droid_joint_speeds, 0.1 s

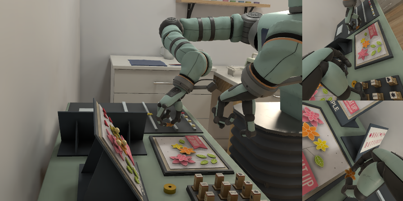R joints 94 31 -89 111 66 -84 114, 453 54 839, 0 -1 -100, 92 39 0, 9, tips 14 24 90, 15 53 92, 5 37 57. L joints 62 114 -67 119 150 -51 -47, 398 360 935, 0 0 -100, -47 88 0, 25, tips 13 -13 91, 13 -65 92, 6 -36 63. Torso joints 195. Base. Camera 658 920 1152, -17 -95 -26, -99 16 5

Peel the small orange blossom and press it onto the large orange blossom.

[0.08, -0.55, 0.10, -0.48, 0.16, 0.04, -0.18, 0.93, 0.010, 0.010, -0.003, 0.011, -0.013, -0.010, 0.000, 0.000, 0.000, 0.00, 0.00, 0.00, 0.00, -0.01, 0.00, 0.01, 0.68, 0.000, 0.000, 0.000, 0.000, 0.000, 0.000, 0.000, 0.000, 0.000, 0.000, 0.000, 0.000, 0.00]
